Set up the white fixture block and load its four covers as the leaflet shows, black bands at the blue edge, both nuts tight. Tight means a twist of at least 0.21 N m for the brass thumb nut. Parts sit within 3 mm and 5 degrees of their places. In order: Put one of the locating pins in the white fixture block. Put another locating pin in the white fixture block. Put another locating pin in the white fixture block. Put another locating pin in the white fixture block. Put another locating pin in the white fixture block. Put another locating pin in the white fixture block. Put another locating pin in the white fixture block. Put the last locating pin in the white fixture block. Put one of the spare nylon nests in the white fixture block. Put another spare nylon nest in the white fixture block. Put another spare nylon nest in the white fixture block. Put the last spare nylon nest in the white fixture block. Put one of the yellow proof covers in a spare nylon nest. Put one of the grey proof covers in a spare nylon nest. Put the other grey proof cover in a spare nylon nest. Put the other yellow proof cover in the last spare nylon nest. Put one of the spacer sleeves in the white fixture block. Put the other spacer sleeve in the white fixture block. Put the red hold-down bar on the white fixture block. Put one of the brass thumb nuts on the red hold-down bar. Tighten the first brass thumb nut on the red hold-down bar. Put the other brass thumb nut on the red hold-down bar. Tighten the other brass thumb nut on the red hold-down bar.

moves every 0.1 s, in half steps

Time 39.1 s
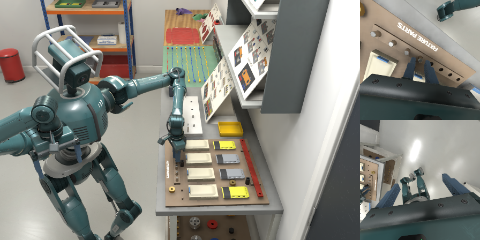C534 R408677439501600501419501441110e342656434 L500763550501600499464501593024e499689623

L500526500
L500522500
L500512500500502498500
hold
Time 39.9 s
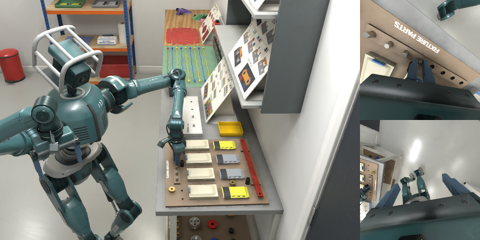C534 R408677439501600501419501441110e342656434 L500767550501600500464501593013e499690622

hold
L500498500
L500488500
L500474504
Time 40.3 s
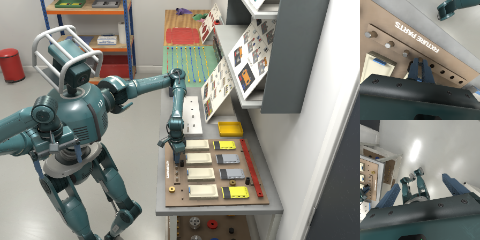C534 R408677439501600501419501441110e342656434 L500766550501600500464501593011e499690622

L501466524500498500500
L504466549500496500500
L505474581500494502500
L506482603502494502500
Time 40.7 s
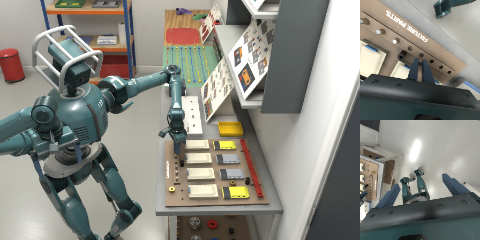C534 R408677439501600501419501441110e342656434 L500759563501600499462501592011e493690633

L505488615502494500500
L507492616502492500500
L506494618500492500500
L506494618500492500500
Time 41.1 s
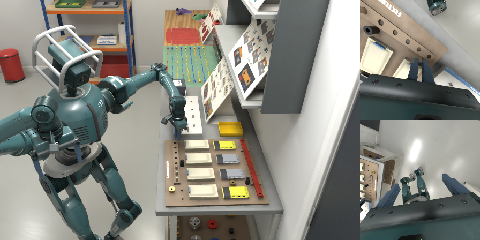C534 R408677439501600501419501441110e342656434 L501758584501600499457501590011e474697654

L506494618502494500500e396540558
L506494618502494500500e398538546
L509494616502492500500e403532537
L508492618502492500500e412522526
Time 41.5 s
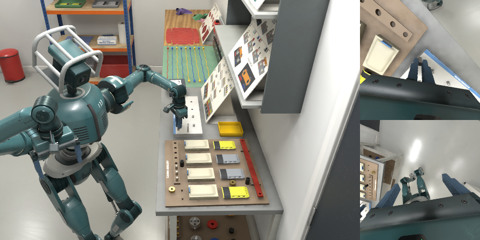C534 R408677439501600501419501441110e342656434 L502756608500600499453501588011e452704665

L508492618502492500500e423518517
L506494618502492500500e430516512
L507494616502492498500e441512507
L507494616502494498500e451506504
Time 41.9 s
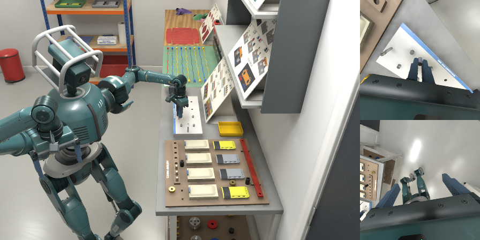C534 R408677439501600501419501441110e342656434 L503755636501600500447500585011e437708667

L508494618502494500500e461502504
L508494618500492500500e476500501
L507498616500492500500e480498502
L505506609502492500500e490498501
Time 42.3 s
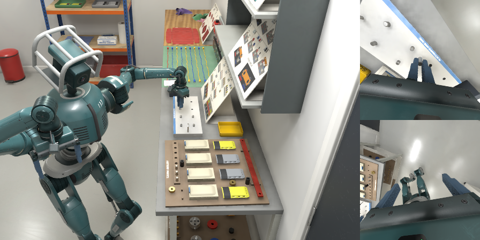C534 R408677439501600501419501441110e342656434 L504754660500600499443501582011e430708668

L506522589
L507536563502496500500
L504536535
L503526512
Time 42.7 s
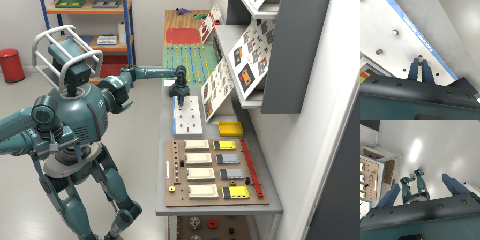C534 R408677439501600501419501441110e342656434 L505761671500600500441500581011e430708668

L502514502
hold
L500500498
L500500498
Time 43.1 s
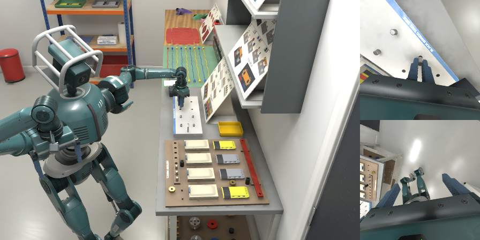C534 R408677439501600501419501441110e342656434 L505762671500600500441500581011e430708668

hold
hold
L500506500500500498500
L500512500
L500518502e498512498
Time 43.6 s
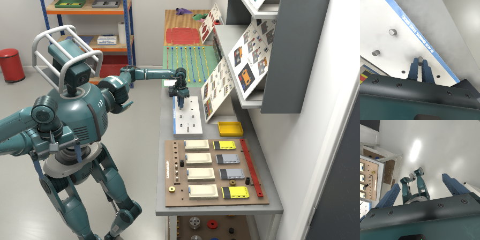C534 R408677439501600501419501441110e342656434 L505763671501600501441500581011e430708668

L500522502
L500522500
L500516500
L500510500
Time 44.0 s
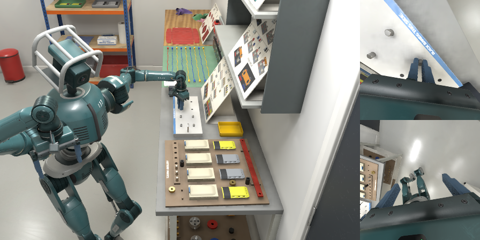C534 R408677439501600501419501441110e342656434 L505767672501600500441500581011e430710667

hold
hold
hold
L500504500500500500515
L500504500500500500511
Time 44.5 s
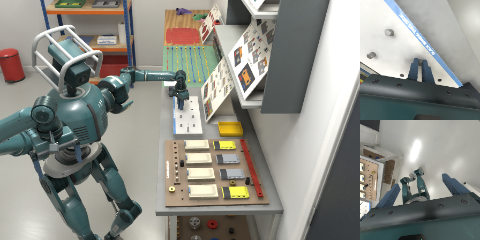C534 R408677439501600501419501441110e342656434 L505767671501600501441500581015e430710667

hold
hold
L500494500
L500482500
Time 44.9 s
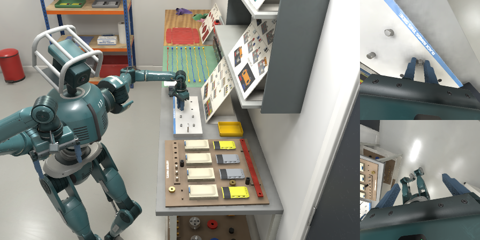C534 R408677439501600501419501441110e342656434 L505767671501600501441500581022e430710667

L499472492500498500500
L499470476500494500500
L498474449500486500500e498502500
L495480419500478500500e502508498
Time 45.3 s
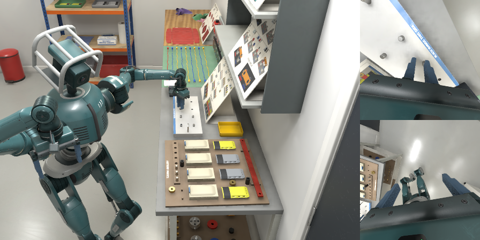C534 R408677439501600501419501441110e342656434 L504761664501600501436500577022e429709668

L494486397498472500500e506506499
L495490387498470502500e518508498
L496494383498470502500e530506498
L496496383500470500500e539502496
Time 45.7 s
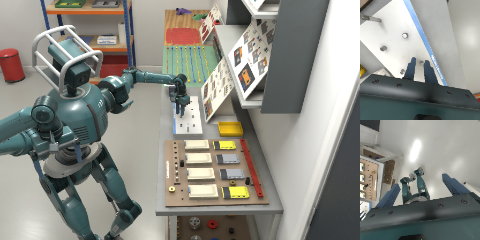C534 R408677439501600501419501441110e342656434 L504759641501600501421500561022e433710667

L493498384500468500504e543498497
L493498384498468500500e555496492
L493500384498468502500e568488490
L495500385498468502497e576482487
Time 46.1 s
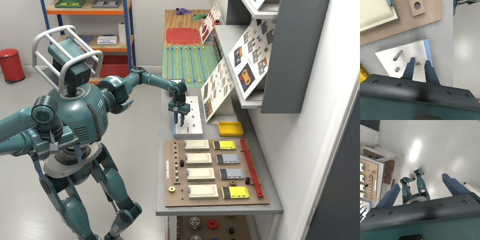C534 R408677439501600501419501441110e342656434 L503759617500600501409500542026e444709666

L496498383498468500500e585478480
L495498385498468500500e592472471
L493498384498468500500e599464459
L493498384498470500500
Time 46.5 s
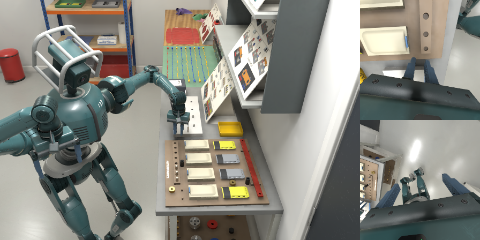C534 R408677439501600501419501441110e342656434 L502758593501600501402501521023e463703660

L495498385500470500500
L495498385500468500500
L495500385498468500500
L495500385498468500500
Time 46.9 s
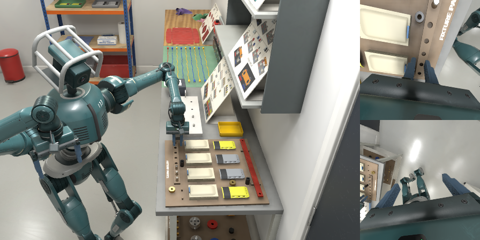C534 R408677439501600501419501441110e342656434 L501758569501600501400501499023e485692644

L497502389498470500504e575456392
L497504391498470500500e563462391
L496508401498472500500e548474401
L498512413498476500497e535486411
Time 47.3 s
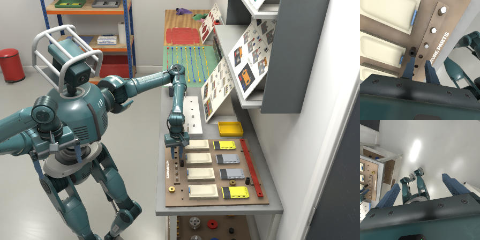C534 R408677439501600501419501441110e341656434 L500759550501600501402501481027e499684621

L499514437498484500500e522494434
L500514462498490500500
L500510482
L501506494
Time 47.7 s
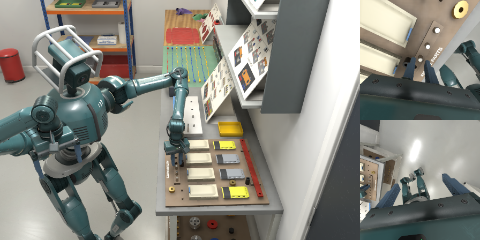C534 R408677439501600501419501441110e342656434 L500762540501600500404501472024e502683611

hold
hold
hold
L500512502
L498524502
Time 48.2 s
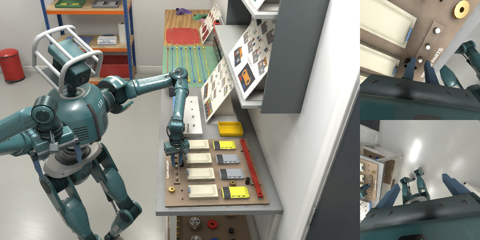C534 R408677439501600501419501441110e342656434 L500763541501600500404501473024e502684611

L498528502
L500522500
L500512500
hold
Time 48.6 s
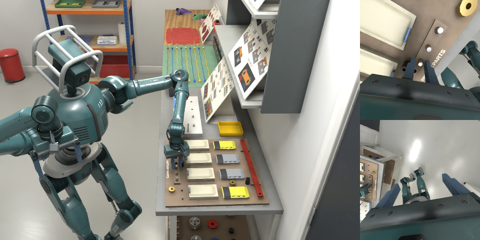C534 R408677439501600501419501441110e342656434 L500767541501600500404501473024e503686610

hold
L500500500500500500476
hold
hold
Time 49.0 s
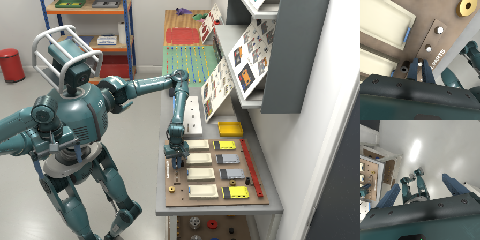C534 R408677439501600501419501441110e342656434 L500767541501600500404501473012e503686610

hold
L500498500
L500486500
L502470502500498500500
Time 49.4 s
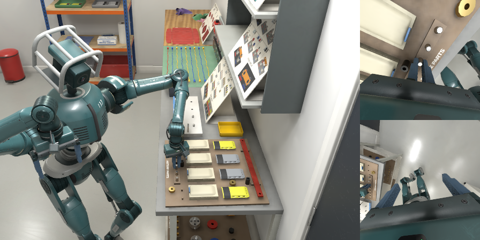C534 R408677439501600501419501441110e342656434 L500765541501600500404501473011e503685611

L504446517500494500500
L506428537500490500500
L510430566500484500500
L516444590500476500500
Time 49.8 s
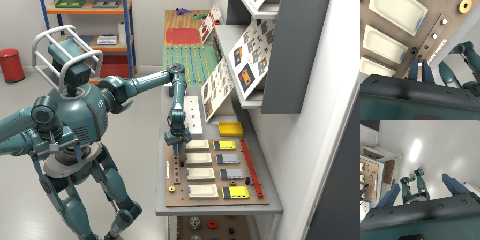C534 R408677439501600501419501441110e342656434 L501752550501600499407501464011e499683621

L520462605502472500500
L521474611502470500500
L521482613502470500500
L521488615502470500500
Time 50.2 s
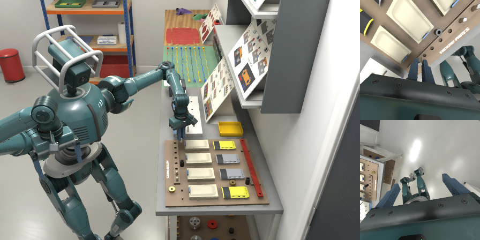C534 R408677439501600501419501441110e342656434 L505747573501600499417500445011e486690643

L521492615502470500500
L523494615502468500500
L523494615502468500500e421556553
L523496615502470500500e427558540
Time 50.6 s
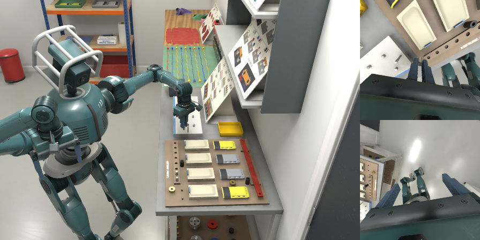C534 R408677439501600501419501441110e342656434 L509745597501600500431500428011e469700657

L523496615502470500500e432550532
L521496615502470500500e436526527
L521496615502468500500e443496525
L523494615502468500500e445478526
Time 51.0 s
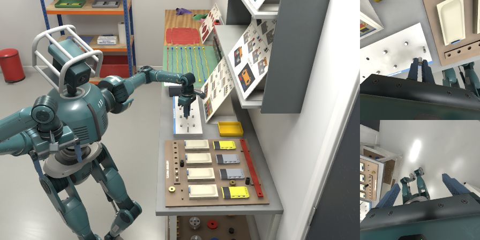C534 R408677439501600501419501441110e342656434 L513744621500600500449500414011e456706663

L523496615502470500500e453474521
L523494615500470500500
L523498613502470500500
L521502613502470498500
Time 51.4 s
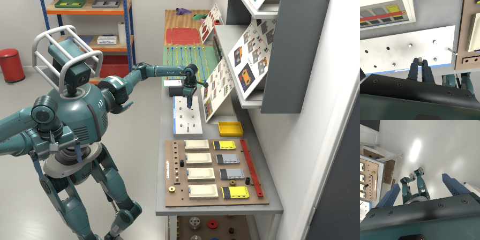C534 R408677439501600501419501441110e342656434 L517744641500600500465499406011e448703666

L521510609502470498500
L520520605500472500500e498504500
L519538595502474500500e502506498
L516552582502478498500e504506498
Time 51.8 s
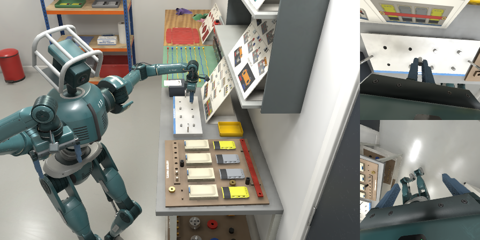C534 R408677439501600501419501441110e342656434 L521748663500600499485499401011e447703666

L511562560502484498500e506506499
L508564535
L504550515502496500500
L502532504
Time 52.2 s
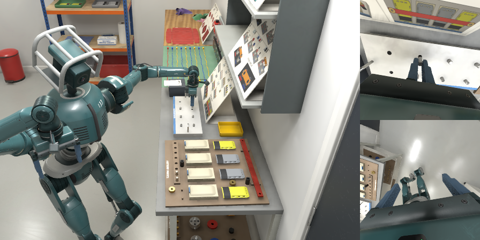C534 R408677439501600501419501441110e342656434 L522761672500600501493500400011e448704666

L500516500
hold
hold
hold
L500504500
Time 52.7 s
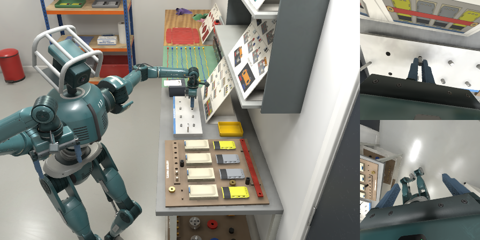C534 R408677439501600501419501441110e342656434 L522762672500600501493501400011e448704666

L498512500498500500500
L498518500
L500522500
L500520500
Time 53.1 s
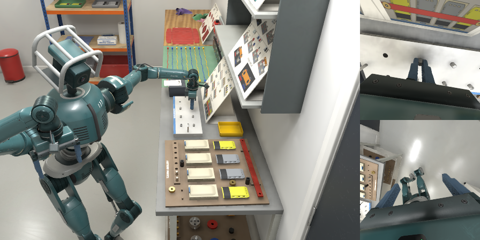C534 R408677439501600501419501441110e342656434 L522765672500600500493500400011e448704666

L500516500
L500510500
hold
hold
hold
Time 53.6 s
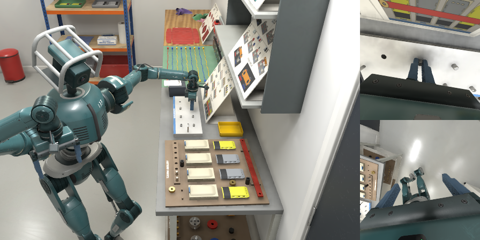C534 R408677439501600501419501441110e342656434 L522767672500600500493500400011e448704666

L500502500500500500514
L500502500500500500511
hold
hold
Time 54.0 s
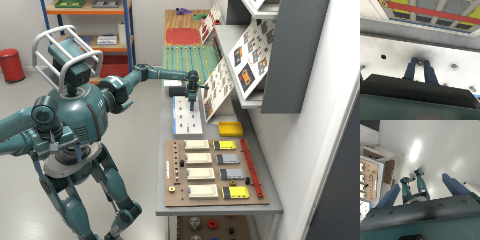C534 R408677439501600501419501441110e342656434 L522768672500600500493500400022e448704666

L500494500
L500480500
L499462490e496502502
L495446473e496504502
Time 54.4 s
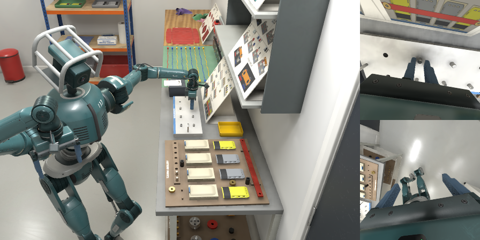C534 R408677439501600501419501441110e342656434 L522765672500600500493500400022e447704666

L492442449
L487450422
L483464401500498502500
L482474393e504502498
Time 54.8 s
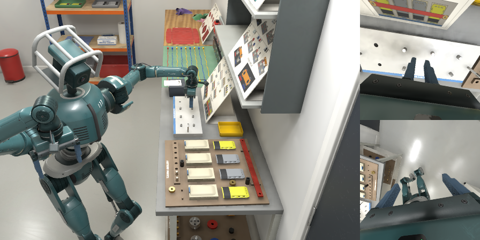C534 R408677439501600501419501441110e342656434 L520753656500600500494500400022e446703666

L481484391e510504497
L481490389500498500500e517500496
L481494387e527494493
L483496387498498500500e531494492
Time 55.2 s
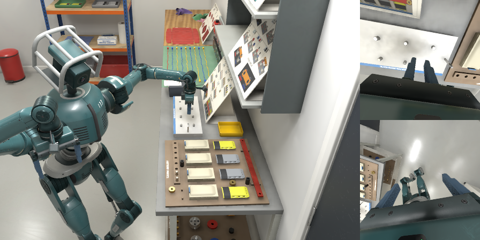C534 R408677439501600501419501441110e342656434 L516751634500600501495501400022e449703666

L481496389e538494488
L481496391498498502500e548490484
L483496391e557486478
L483496389500498500500
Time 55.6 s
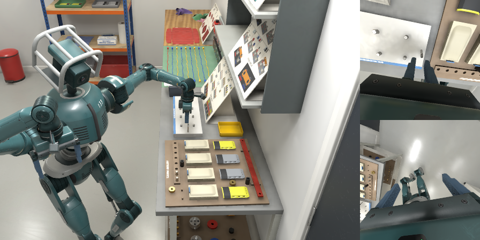C534 R408677439501600501419501441110e342656434 L512750611500600500496500400022e459701662

L481494389498498500504
L481496391498496500500
L483496391
L483496389500498500497
